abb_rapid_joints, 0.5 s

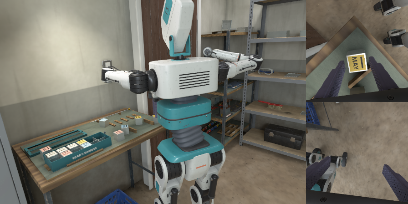R joints 107 84 -84 134 -72 105 -127, 288 -330 219, 0 0 -100, 0 -100 0, 128. L joints 92 21 -101 112 88 -80 -11, 361 37 72, 0 0 -100, -98 20 0, 59. Torso joints 404. Base. Camera -864 523 566, 89 -34 -29, -37 -93 -6
T_ROB_R: MoveAbsJ [107.1,84.4,-84.3,134.5,-72.5,104.7,-127.5], vmax, fine, tool0;
T_ROB_R: g_MoveTo 128.0;
T_ROB_L: MoveAbsJ [91.8,20.8,-100.8,111.8,87.8,-79.8,-10.5], vmax, fine, tool0;
T_ROB_L: g_MoveTo 59.2;
Set_torso [404.3];
Set_base [0.0,0.0,0.0];

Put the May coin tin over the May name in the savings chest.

T_ROB_L: MoveAbsJ [90.5,20.7,-101.9,111.3,86.1,-78.9,-10.6], vmax, fine, tool0;
T_ROB_L: g_MoveTo 37.2;
